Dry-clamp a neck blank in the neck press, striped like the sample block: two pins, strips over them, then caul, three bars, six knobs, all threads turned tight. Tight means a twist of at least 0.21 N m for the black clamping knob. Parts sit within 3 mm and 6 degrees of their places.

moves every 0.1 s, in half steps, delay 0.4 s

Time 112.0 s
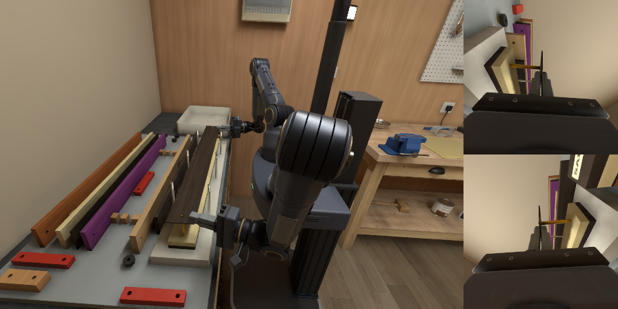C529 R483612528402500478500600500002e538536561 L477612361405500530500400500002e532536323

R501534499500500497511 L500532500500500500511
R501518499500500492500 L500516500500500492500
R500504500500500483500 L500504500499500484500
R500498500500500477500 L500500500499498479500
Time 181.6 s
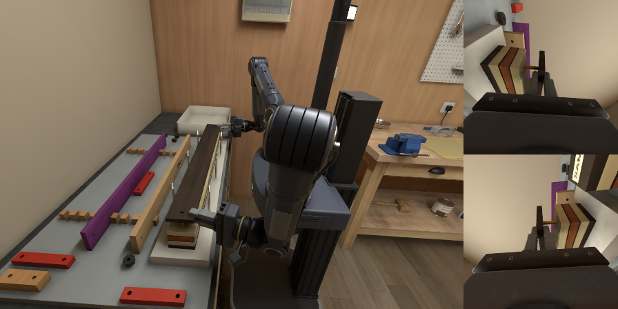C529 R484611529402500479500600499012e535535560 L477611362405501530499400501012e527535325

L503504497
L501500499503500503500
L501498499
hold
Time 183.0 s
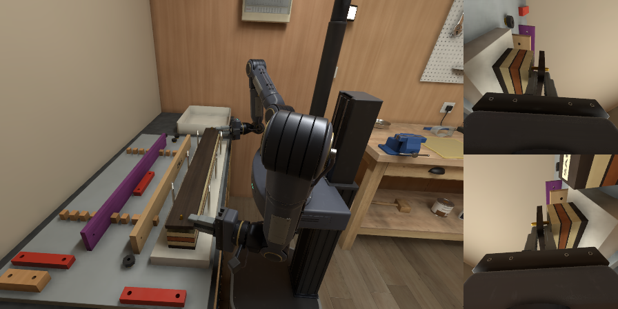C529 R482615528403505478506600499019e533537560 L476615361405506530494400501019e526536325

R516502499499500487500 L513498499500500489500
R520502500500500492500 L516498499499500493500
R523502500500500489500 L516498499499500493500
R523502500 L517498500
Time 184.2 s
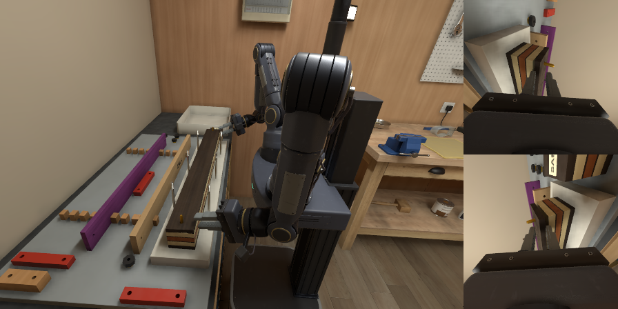C529 R488616527408533478534594499021e540518547 L482615361410533529466406502021e534518338

hold
R501498499
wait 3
R500480514496494493506 L497480486503506492506
R495456530495488483500 L493456470505512482500
R488436542499484473500 L485436462501516472500
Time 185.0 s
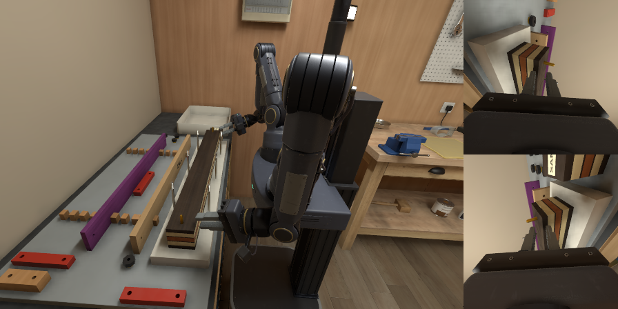C529 R489615527408533478534594499021e540518546 L483615361410533529466406502021e534518338

R478428543503484463500 L471430461495516463500
R463438533509492458500 L459440472487506460500
R453454518513502459500 L451456486482498461500
R448462509515506461500 L446464496482496461500
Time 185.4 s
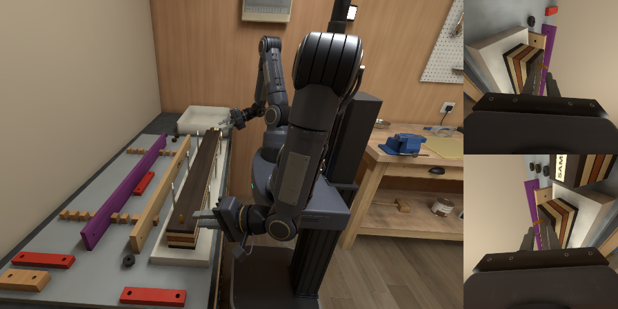C529 R488609531413540471542591499027e545511539 L481609357416540535458409502021e539511346

R446478502516508462500 L446478502482492461500
R446492496515510463500 L449492508482490464500
R448500492513510465500 L449500510484490466500
R444506488512512461500 L446506513485488462500
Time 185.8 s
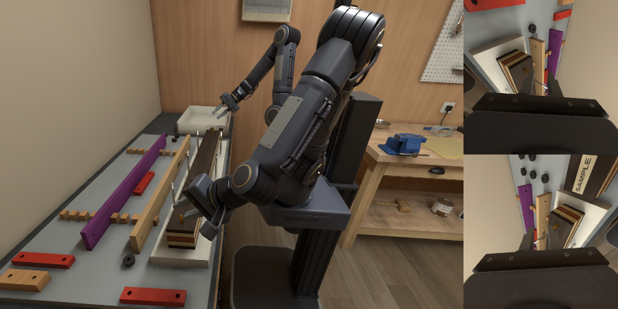C529 R479597537431567472567573508027e559501521 L471597352433566533434426513027e553501362

R441514485509514458500 L442514517488486459500
R434520483508516453500 L433518520489484455500
R428524480501516449500 L430524523495482449500
R427536476492516449500 L432536527502484448500
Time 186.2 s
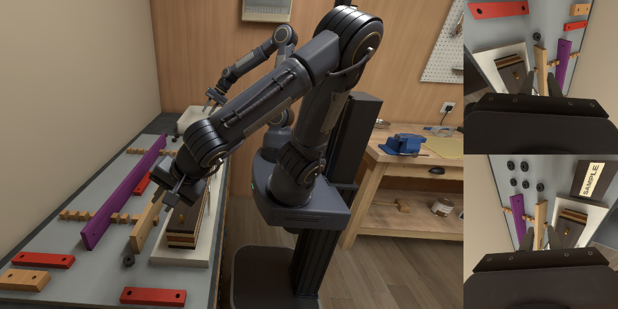C529 R467595537451585484585551510027e558501522 L459595354452585520416449517027e551501361

R444566479485510462500 L447566526512490461500
R465584484479506476500 L466584519517494475500
R486578488479502490500 L487578510520496489500
R497560494484500498500 L497560506517498497500
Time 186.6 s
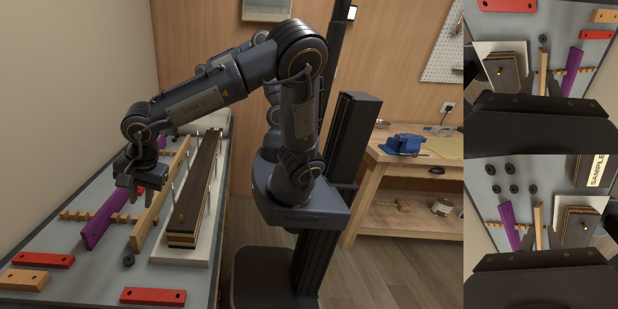C529 R449601532488599489599512499027e527511528 L442601360489599512401488507027e520511357

R501528499491500503500 L503528500
L503508500
L501498501501500501500
R503498500
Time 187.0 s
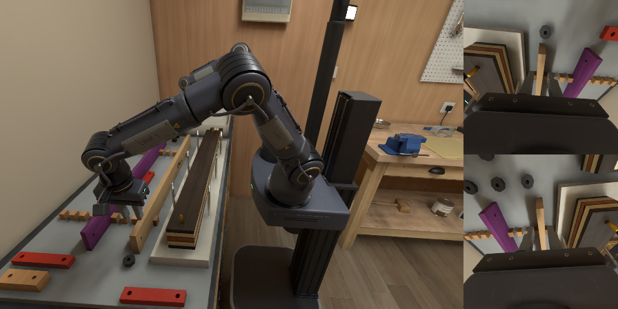C529 R444617529500597476600499496027e513521531 L437617363501597524400500503027e507521355

hold
L503498500
hold
hold
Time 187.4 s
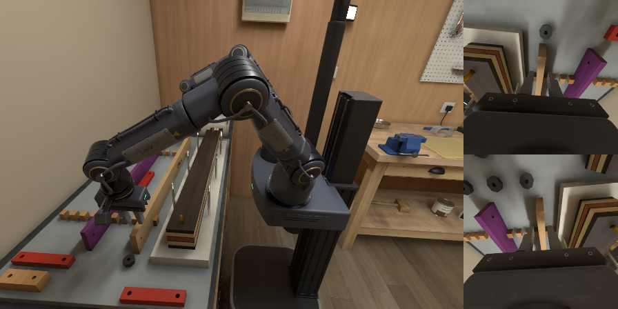C529 R444619529499596474600500496027e512523533 L437619363500597526400499503027e505523353

R503510500 L503510500500502500500
R504524501501500499500 L503524500
R503536503 L500536500
R501540501 L500542500
R503538500 L503538500
R501528499 L503526500
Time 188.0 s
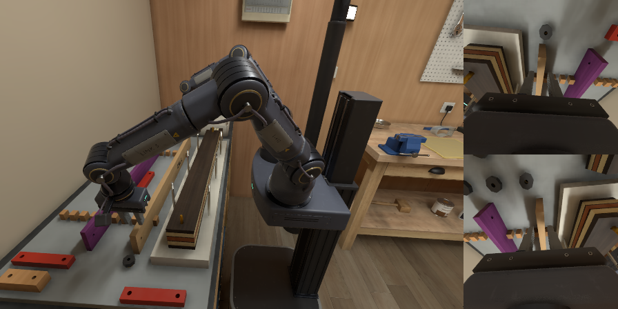C529 R444621529499596474600500496027e511523533 L437621363501597526400500504027e505523353

R503514500 L503514500
hold
R503498500
R501498499500500500473 L503498500500500500473
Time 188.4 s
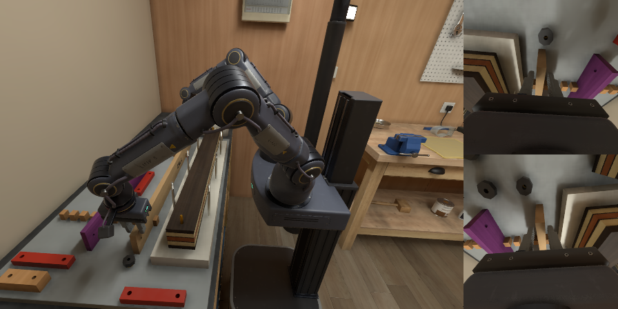C529 R444630529499597474600500496027e507527534 L437629363501597526400500504027e501528352

hold
hold
R503498500
hold
hold
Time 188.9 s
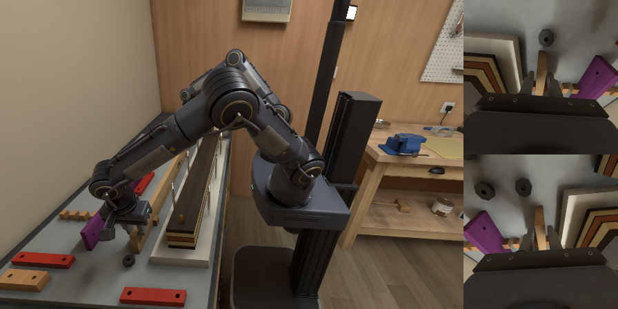C529 R444630529499597474600500496027e507527534 L437630363501597526400500504027e501528352

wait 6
R503470500 L501472499
R503440500 L501442499
R503410500 L501410499
R503394500 L503392500
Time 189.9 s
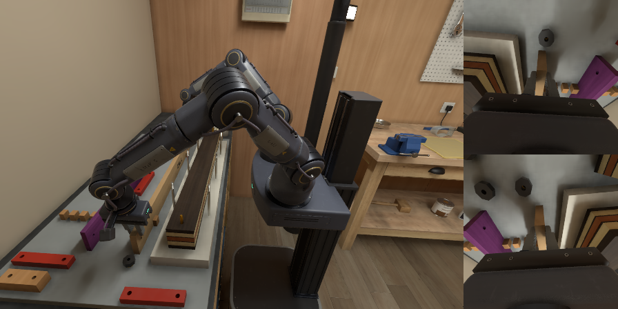C529 R444630529499597474600500496018e507527534 L437630363501597526400500504018e501528352

R503382500500500503500 L503382500500500503500
R506384500500500508500 L507386499498500507500
R520408500501500524500 L520408498500500525500
R533428499502500542500 L533428499499500542500
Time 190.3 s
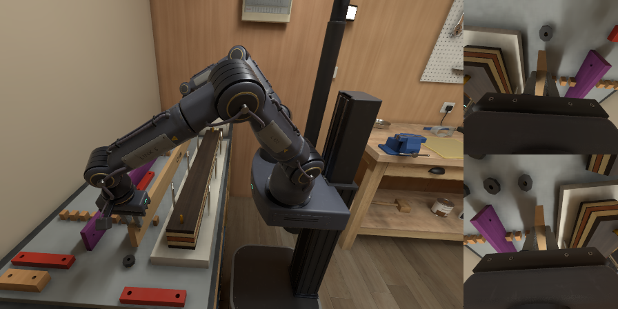C529 R444616529499597474600500496018e513520532 L437617363501596526400500504018e507521354

R544448499502500551500 L542448498502500551500
R541464499500500552500 L541464499502502554500
R537476498500500552500 L537474501503502552500
R537480498499500551500 L537480501502502551500
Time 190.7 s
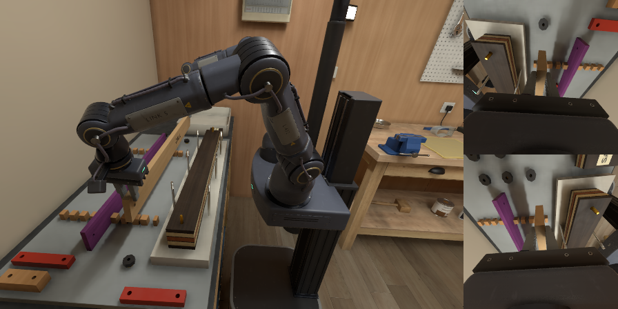C529 R445597529491596475600508496018e524513529 L438597363493596527400491504018e517513356

R535482496501500547500 L537484501503502547500
R535486496501500544500 L537488501502502542500
R534492498501500541500 L534492503502502540500
R534496498501500538500 L534496503502500540500
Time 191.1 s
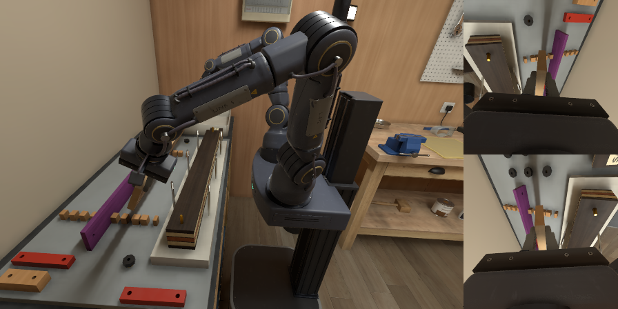C529 R455588529450583476586550497018e553502524 L448588362452583528414449503018e547502359

R535498496501500538500 L535498502502500540500
R538502494501498541500 L538500502502502542500
R541506494501498544500 L541504502502502545500
R545514495501498547500 L547512502502502548500
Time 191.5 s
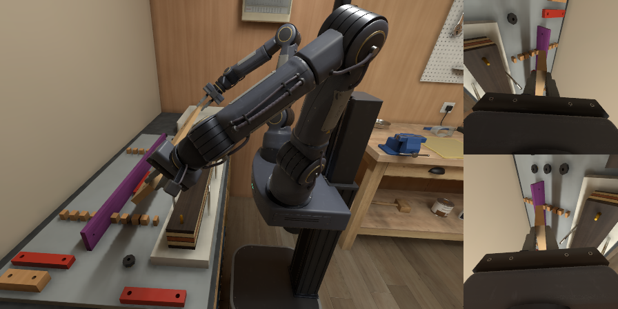C529 R462586529426563477566575497018e563500518 L455586362428563529434424503018e557500365

R552522494502498551500 L552522502503502552500
R552536497501498550500 L551534501503502550500
R548552495501498544500e393594640 L548550501502502545500e393594367
R538562496501500535500e422622647 L540560501502500537500e416622356
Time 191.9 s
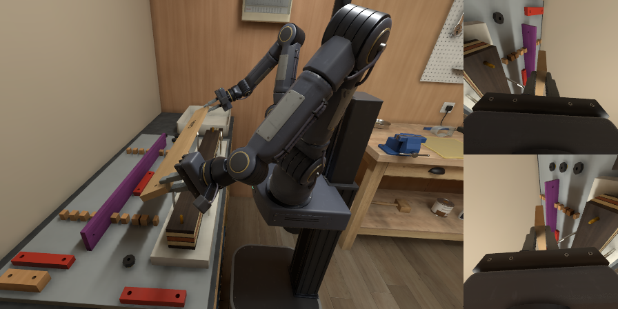C529 R469587528412542478543590498018e563500518 L463587362414542529457410502018e556500365

R526562498500500523500e451614614 L525562500502500523500e451616383
R511554497e468584567 L511554500503500511500
R503530497 L503530500
hold
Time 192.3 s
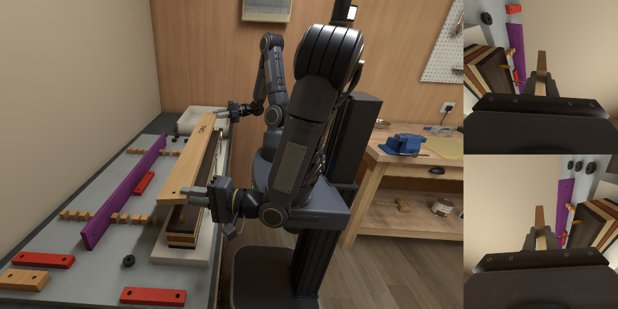C529 R481597528403507478507600500018e540518547 L475597361405507530493400501018e534518338

hold
hold
hold
hold
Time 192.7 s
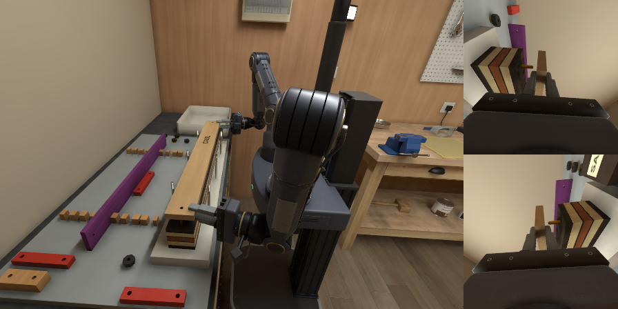C529 R483606528402500478500600500018e536530556 L477606361404500529500400501018e530530328

hold
R504500499 L501498501
R507502499 L499500501
R506504500 L499504501
R504506499 L500506500501500501500
R501506499 L503506500
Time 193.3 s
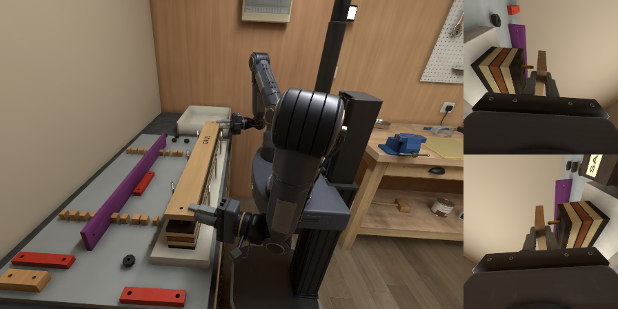C529 R483606528402500478500600500018e536530556 L477606361404500529500400501018e530529328

R501506499 L503506500
R503506500 L501506501
R503506500 L501506501
hold
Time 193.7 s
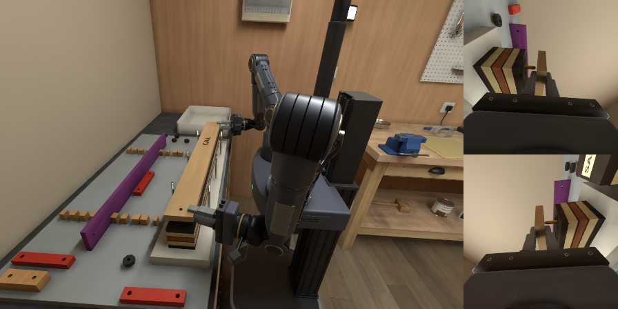C529 R484608528402500479500600500018e536531557 L476608361405501530500400501018e529531328

L503500500
R503498497
hold
R501498499
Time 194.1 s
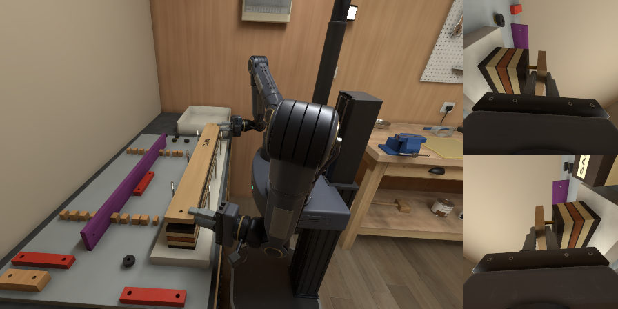C529 R484609528402500479500600500018e535533558 L476610361405501530500400500018e528533326

R497504500 L503500500
R493510498500498500510 L503506500500500500510
R494508500500498494509 L501506501500500494509
R497500500500500486500 L500500503500502486500
R497498500499500479500 L500496500500502480500
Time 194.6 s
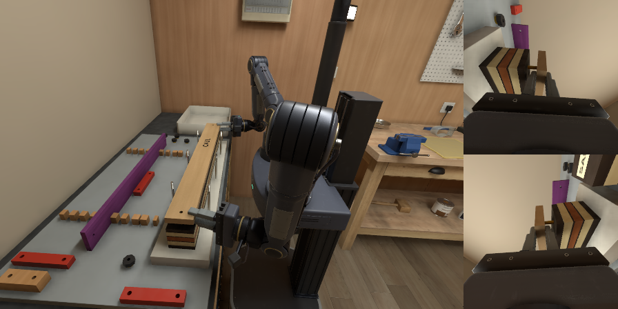C529 R484609528402500479500600500018e535534558 L476610361405501530500400500018e528534326

R497498500500500475500 L500498500500500475500
R500500500501500472500 L500500500499500470500
R503502500499500470500 L501500501498500472500
R508500500499500479500 L507498499499500482500
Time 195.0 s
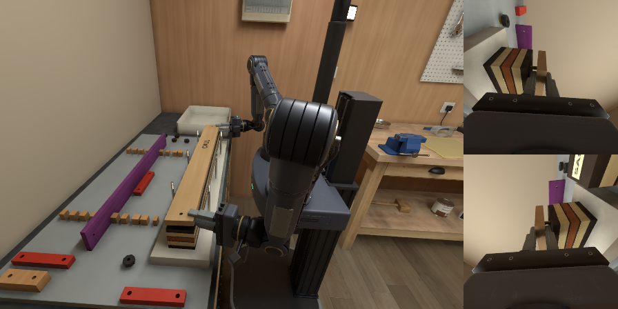C529 R482611528403506478506600499020e534532557 L476611361405506529494400501020e528531328

R514500500499500487500 L513498499500500492500
R520500500499500490500 L516498499500500494500
R520500500500500492500 L516498499499500493500
R517500500500500494500 L516498499500500494500
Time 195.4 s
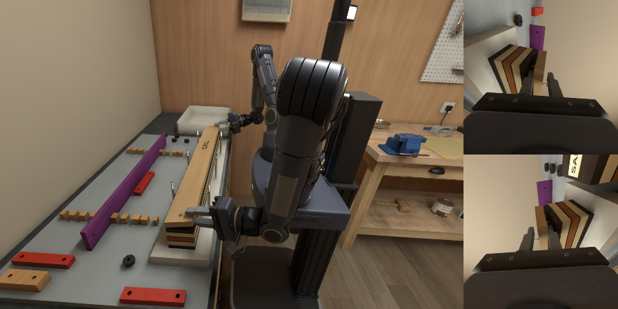C529 R481611528406525478526597499027e538519546 L476611361408526529473404501027e533518338

R520500500 L517498500
R521500499 L521498499
R521500499 L521498499
R514498500 L514498500
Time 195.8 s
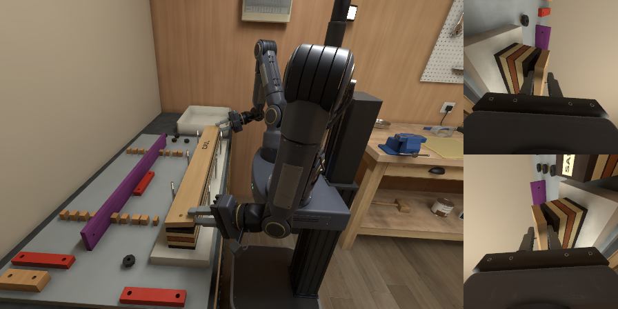C529 R484611527408532478533594498027e541515542 L478611361410532529467406502027e535515342

hold
hold
hold
hold
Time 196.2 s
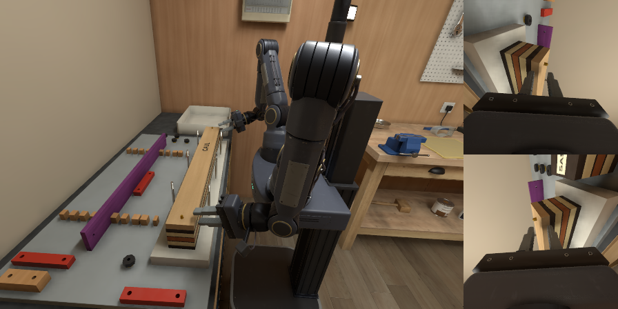C529 R488611527408533478534594498027e543514542 L482611361410533529466406501027e537514342

R500478514497494491500 L497478486502506493500
R497456528495488483500 L493456470506512483500
R491442537492486472500 L489444463508516470500
R484438538491486462500 L481440463506516461500
R473446532492490452500 L469448471504510452500
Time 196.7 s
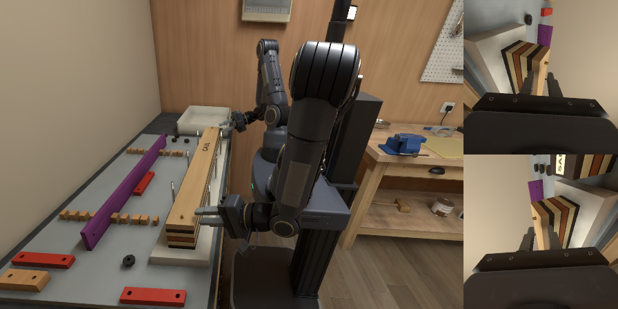C529 R488611527409534477535594498027e545511539 L482611361411533530465406501027e539511345

R464462518494494448500 L462462484501504446500
R457472508495498446500 L458472494501502443500
R455476505497500442500 L455476499500500442500
R455478502498502441500 L455480502498498441500
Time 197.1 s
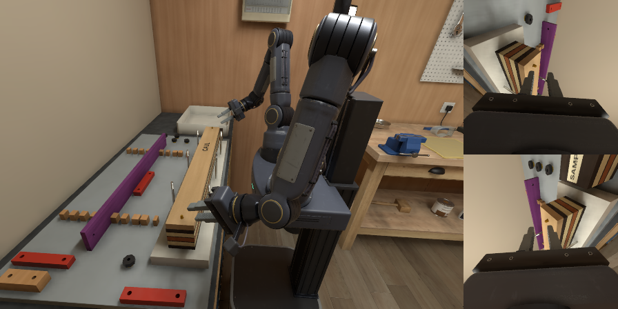C529 R486599535422552465557582498027e558501522 L478599353425552541444417502027e552502361

R455478502498502441500 L456478501498498441500
R465482501498502452500 L463494485489508455518
R484492501499502473500 L478530457478530483500
R500496500 L493558440470552504500
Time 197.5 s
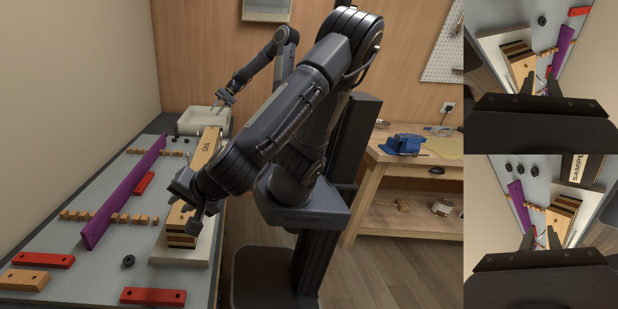C529 R476592537451578462585552497027e555502523 L468592352454578542415448504027e549502360

L501564443467566512500
L498564452467574512500
L498564458467576509500
L498562460469576505500
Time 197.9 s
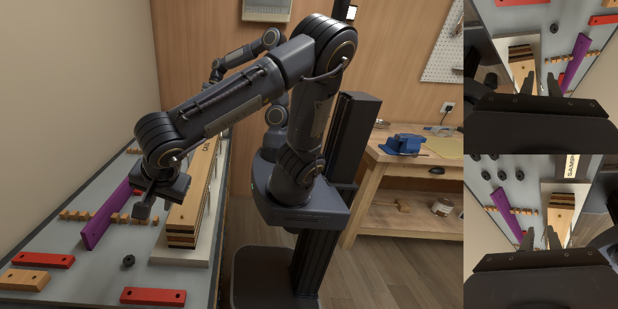C529 R469590538475589461597526496027e547504527 L461593348479591537406472517027e538506355

L501562460472576502500
L501568460472578499500
L501574463475578497500e459536475
L499574470479564495500e461538477
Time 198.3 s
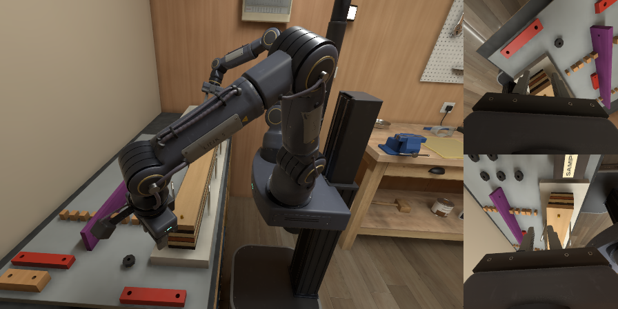C529 R469589538475589461597526496027e547504527 L460610336489597521437477574045e527512349

L500566480487538496500
L502546490494518497500
L501522496
L501504499499500501500
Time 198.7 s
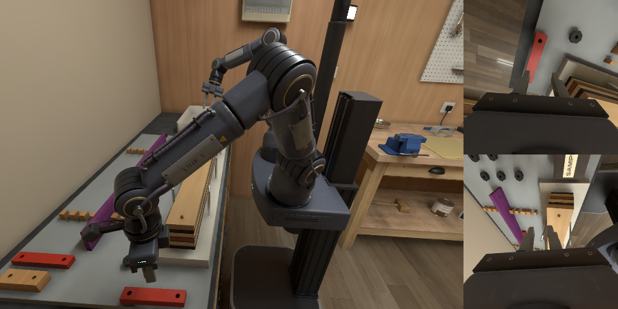C529 R470589538475589461597526496027e547504527 L460623328498600507484493599045e521518345

hold
hold
hold
hold
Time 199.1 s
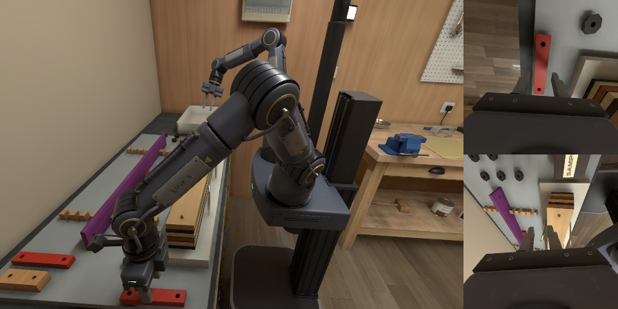C529 R469589538475589461597526496027e547504527 L460634325501600501503499600045e515523343

hold
L501508501
L503520503
L503532503
L501540501
L501536499
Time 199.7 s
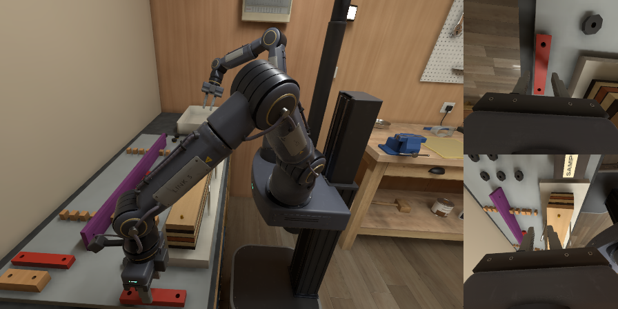C529 R470589538475589461597526496027e547504527 L460634325500600501503499600045e515523343

L501524499
L503512500
hold
hold
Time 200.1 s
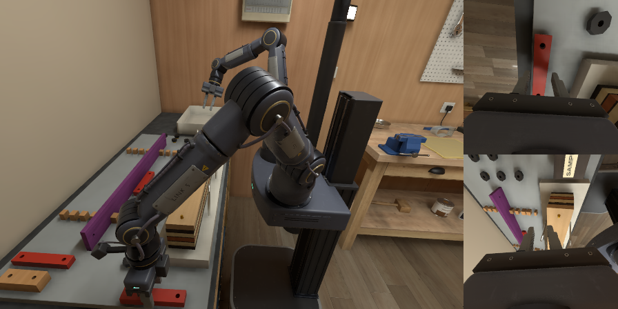C529 R470589538475589461597526496027e547504527 L460641326500600501503499600045e512526342

L501498501499500501460
L501498501500500500460
L501498501500500500460
L501498501500500500461
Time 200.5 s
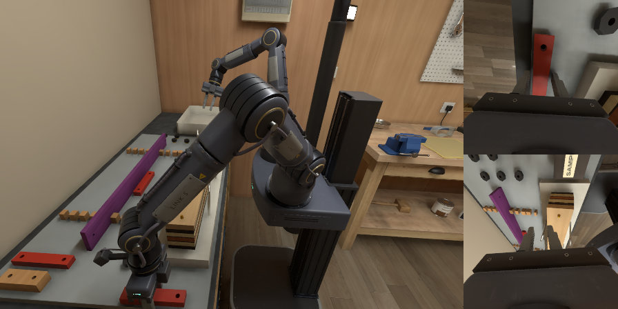C529 R470589538475589461597526496027e547504527 L460644326500600501503499600045e511528341

hold
hold
hold
hold
